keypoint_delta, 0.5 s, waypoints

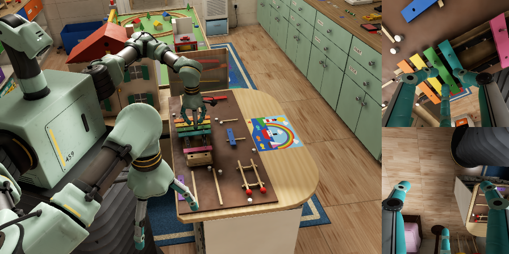R -116 565 465, 0 100 0, 35 0 94, 142, tips 0 -82 147, 71 41 147, -71 41 147. L -41 783 1103, 0 100 0, 10 0 -100, 33, tips 0 25 146, 21 -12 147, -21 -12 146. Base. Camera 863, -4 59 81, 100 7 0

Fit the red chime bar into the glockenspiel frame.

R500500500500500500500500500 L553491695497501495496501504t500501500i501500500m500499501 B500500500
